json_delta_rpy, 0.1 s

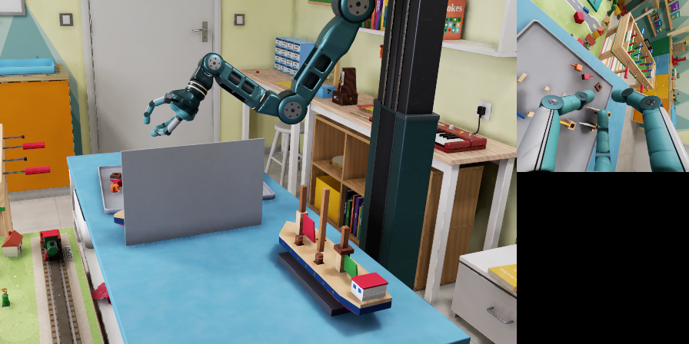R 642 -40 197, 73 -28 -63, 4 -90 44, 31, tips 0 -24 152, 21 12 152, -21 12 153. Base. Camera 690 1544 624, -21 -92 -34, -98 21 3

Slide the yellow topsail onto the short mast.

{"arm": {"position": {"x": -5.2, "y": -12.8, "z": -11.6}, "rotation": {"roll": 4.7, "pitch": 2.3, "yaw": -6.1}}}
